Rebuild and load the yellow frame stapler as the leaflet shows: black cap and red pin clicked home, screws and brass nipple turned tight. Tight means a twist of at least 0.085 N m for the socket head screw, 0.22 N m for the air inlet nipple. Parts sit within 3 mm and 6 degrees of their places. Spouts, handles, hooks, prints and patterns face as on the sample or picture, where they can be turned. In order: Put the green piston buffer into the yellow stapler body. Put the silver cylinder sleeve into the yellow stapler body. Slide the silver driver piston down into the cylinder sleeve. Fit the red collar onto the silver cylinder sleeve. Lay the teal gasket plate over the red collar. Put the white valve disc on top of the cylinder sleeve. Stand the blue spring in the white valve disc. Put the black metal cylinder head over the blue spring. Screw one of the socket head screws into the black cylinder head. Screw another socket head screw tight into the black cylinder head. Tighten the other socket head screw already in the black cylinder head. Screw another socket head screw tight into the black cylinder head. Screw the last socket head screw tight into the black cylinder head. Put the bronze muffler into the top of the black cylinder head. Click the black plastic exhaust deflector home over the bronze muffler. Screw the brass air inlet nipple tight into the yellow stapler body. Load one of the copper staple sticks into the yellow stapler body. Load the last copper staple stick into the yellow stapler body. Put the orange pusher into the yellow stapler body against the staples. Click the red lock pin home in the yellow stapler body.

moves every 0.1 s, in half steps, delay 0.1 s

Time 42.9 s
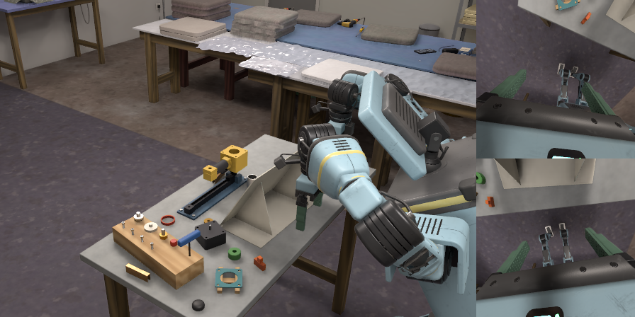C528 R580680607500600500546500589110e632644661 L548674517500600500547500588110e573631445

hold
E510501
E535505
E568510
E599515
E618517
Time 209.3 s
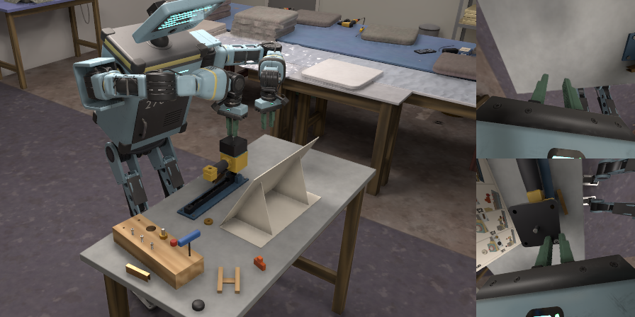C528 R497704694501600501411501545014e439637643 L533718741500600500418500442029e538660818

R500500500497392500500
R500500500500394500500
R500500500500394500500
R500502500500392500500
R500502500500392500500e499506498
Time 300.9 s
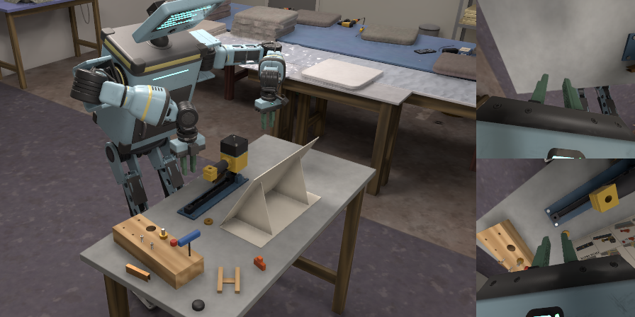C528 R460709625500600500577500564022e388627614 L533718741500600500418500442029e538660818

R457516420500464500500e453522488
R457516420500462500500e457520493
R458518421500462500500
R458516421500462500500
R458520421498462501500
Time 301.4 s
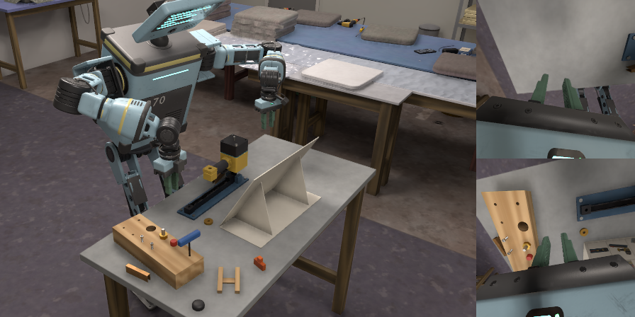C528 R449713603500600501550499587022e375634611 L533718741500600500418500442029e538660818

R459516420497462500500
R458516421500462500500
R456518423500462500500
R458520421500464500500
R464522429499468498500e496516498
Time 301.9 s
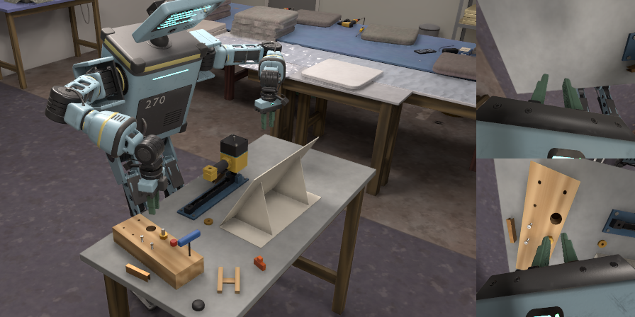C528 R437718581500600501516499599022e369641610 L533718741500600500418500442029e538660818

R472526446497474500500
R482524466498482501500
R492522483500490500500
R498518494
hold
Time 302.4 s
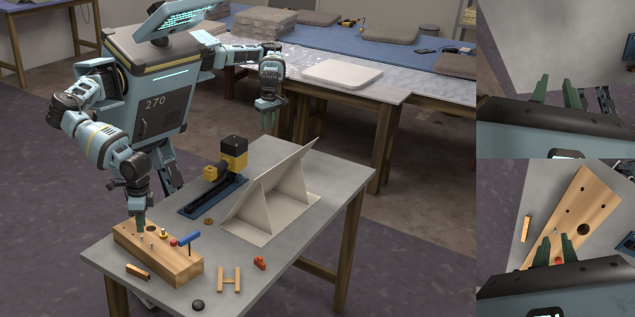C528 R430725569500600500495500600022e369646610 L533718741500600500418500442029e538660818

hold
hold
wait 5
R500502500
hold
hold
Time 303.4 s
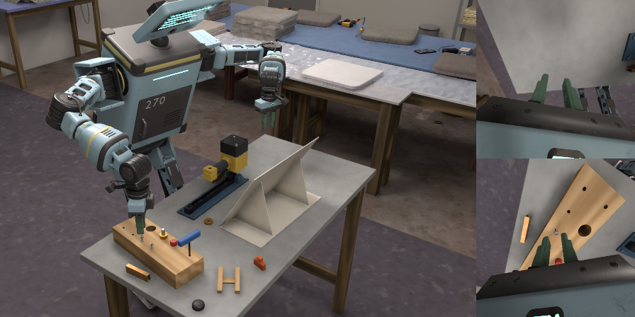C528 R430726568500600500495500600022e369646609 L533718741500600500418500442029e538660818

hold
R500514500
R500530500
R500536500
R500532500
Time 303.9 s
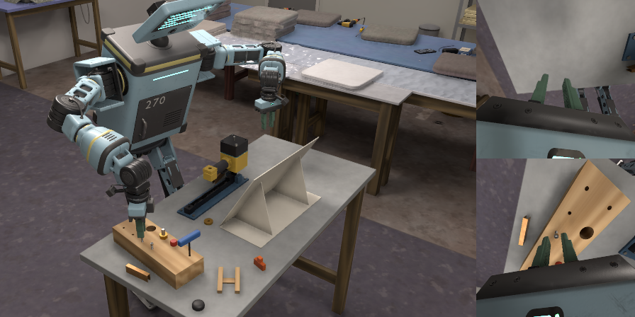C528 R430730568500600500495500600022e370648609 L533718741500600500418500442029e538660818

R500518500
hold
R500500500
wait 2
R500500500500500500485
hold
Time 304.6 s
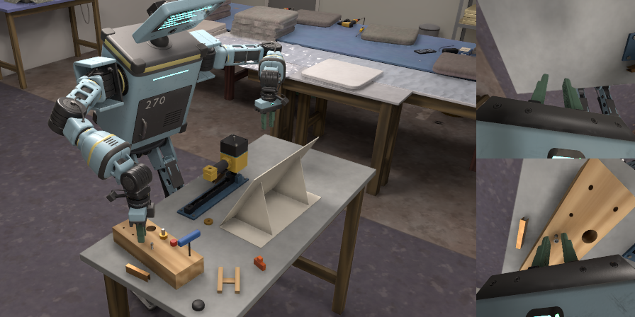C528 R430734568500600500495500600022e371650609 L533718741500600500418500442029e538660818

hold
hold
R500490500
R500474500500500500497
R500456500
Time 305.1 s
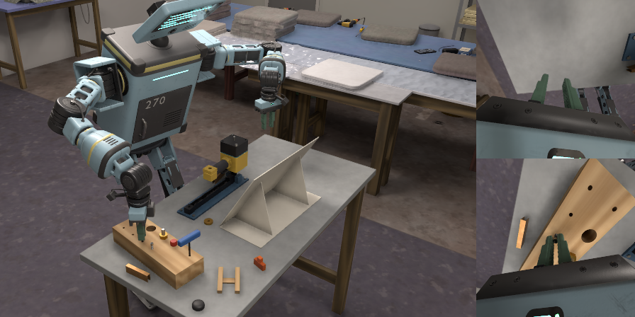C528 R430732568500600500495500600009e371649609 L533718741500600500418500442029e538660818

R500444503
R502440506500494500500
R507448512500480500500e495470504
R513458523501468502500e496472505
R519466535500464500500
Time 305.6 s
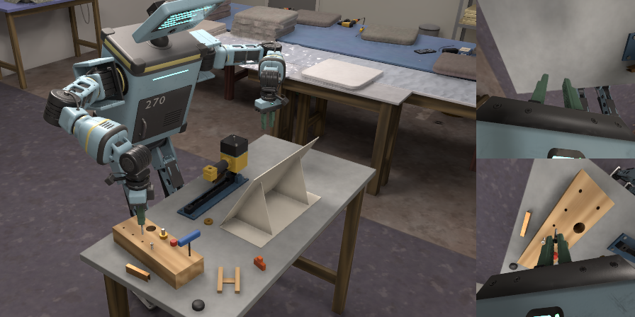C528 R431718570501600500485500599009e368643610 L533718741500600500418500442029e538660818

R524474547500462500500
R528476554500462500500
R529480558500462500500
R530482560500462500500
R532484561500462500500
